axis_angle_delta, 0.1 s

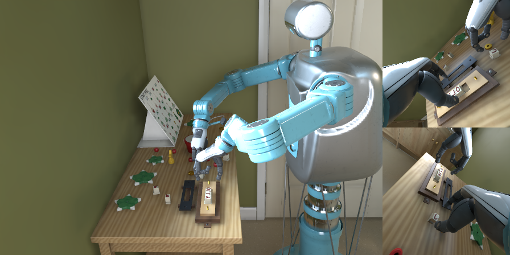R 492 2 69, 0 0 -100, 28 96 0, 29, tips 15 16 124, 15 77 126, 6 44 74. L 452 166 98, 0 0 -100, -100 -1 0, 37, tips 15 -11 124, 15 -83 125, 6 -43 74. Base. Camera 373 1208 729, 11 -92 -38, -99 -9 -7

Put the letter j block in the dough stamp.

right position: -0.1 -0.1 -2.4; rotation: -0.17 -0.94 0.28 0.1; gripper: 2.3; thumb: 0.0 0.4 0.0; index: 0.0 -0.6 0.0; middle: 0.0 0.0 0.0
left position: 0.0 0.0 0.0; gripper: 3.7; thumb: 0.0 0.0 0.0; index: 0.0 -0.1 0.0; middle: 0.0 -0.1 0.0
base: 0.0 0.0 0.0
